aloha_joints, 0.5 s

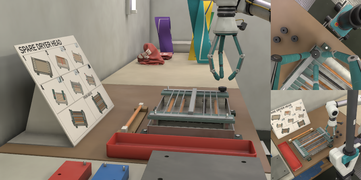R joints 122 49 -95 127 -69 91 156, 355 -120 105, 0 0 -100, -21 98 0, 34, tips 0 -24 200, 20 12 199, -20 12 199. Torso joints 251. Camera 368 1149 325, 22 -95 -21, -97 -23 0
[2.136, 0.851, -1.663, 2.217, -1.203, 1.594, 2.716, 0.19, 0.000, -0.024, 0.200, 0.020, 0.012, 0.199, -0.020, 0.012, 0.199, 0.251]

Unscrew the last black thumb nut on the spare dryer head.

[2.092, 0.852, -1.707, 2.252, -1.279, 1.541, 2.857, 0.19, 0.000, -0.023, 0.200, 0.020, 0.011, 0.199, -0.020, 0.012, 0.199, 0.251]
